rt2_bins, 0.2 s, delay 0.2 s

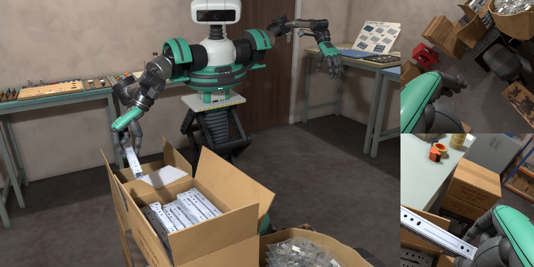R 546 -558 1052, 20 -1 -98, -8 -100 0, 11, tips 15 26 124, 16 60 125, 7 45 63, -10 43 56, -22 41 51. L 321 397 1110, -1 0 -100, -99 17 1, 96, tips 15 12 123, 21 -106 124, 4 -106 125, -13 -107 122, -28 -104 102. Base. Camera 1439 -703 1483, -84 36 -40, 41 91 -5

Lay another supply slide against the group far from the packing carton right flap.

0 128 128 128 128 128 128 254 128 128 128 128 128 128 128 128 128 128 128 128 128 128 128 128 128 128 128 128 128 0 128 128 128 128 128 128 128 128 128 128 128 128 128 128 128 144 125 143
